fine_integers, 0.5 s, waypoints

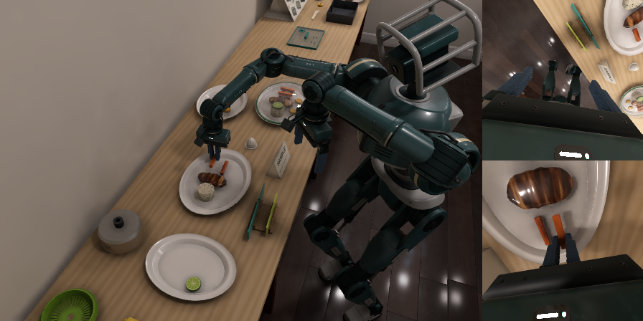R 573 -265 48, -1 0 -100, 81 -59 -1, 12. L 408 88 316, 0 0 -100, 0 -100 0, 110. Base. Camera 839 765 1039, -24 -68 -69, -94 33 0
57275,-26450,4830,-28025,-14178,197,1245,40759,8779,31631,31415,3,3,11000,0,0,0

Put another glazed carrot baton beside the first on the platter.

57275,-26450,4430,-28017,-14211,126,1020,40748,8758,31647,31412,5,0,11000,-31,-26,0
